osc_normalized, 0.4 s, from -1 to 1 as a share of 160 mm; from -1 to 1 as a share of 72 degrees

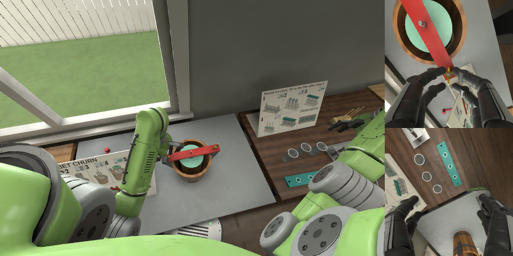R 446 -505 356, 0 0 -100, -100 10 0, 118, tips 18 -67 147, 18 67 147, -18 67 147, -18 -66 147. L 343 165 256, 0 0 -100, -99 11 0, 10, tips 18 13 147, 18 -13 147, -18 -14 147, -18 14 146. Base. Head 9 57. Camera 101 9 880, 53 8 -84, 15 -99 0

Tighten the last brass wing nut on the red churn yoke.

[0.000, 0.000, 0.000, 0.000, 0.000, 0.000, -0.87, 0.000, 0.000, 0.000, 0.000, 0.000, 0.000, 0.000, 0.000, 0.000, 0.000, 0.000, 0.000, 0.004, 0.002, -0.099, 0.002, -0.005, -0.026, 1.00, 0.000, -0.014, 0.001, 0.000, 0.044, 0.001, 0.000, 0.046, 0.001, 0.000, -0.041, 0.001, 0.000, 0.000, 0.000, 0.000, 0.000]
